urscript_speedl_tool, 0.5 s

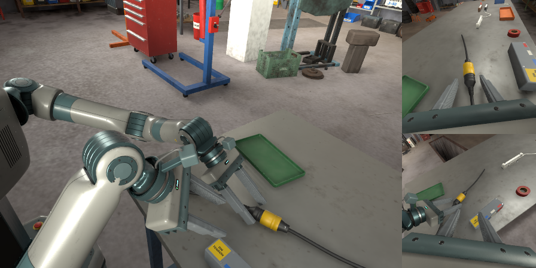R 52 442 338, 64 74 22, -2 30 -95, 55. L 168 572 461, 64 65 -42, -55 0 -84, 65. Camera 599, 2 58 81, 100 -4 0

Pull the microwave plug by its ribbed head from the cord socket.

speedl(in_tool([0.000, 0.000, 0.000, 0.00, 0.00, 0.00]), a=5) # right
rq_move(145) # right
speedl(in_tool([-0.001, 0.000, -0.001, 0.00, 0.00, 0.00]), a=5) # left
rq_move(227) # left
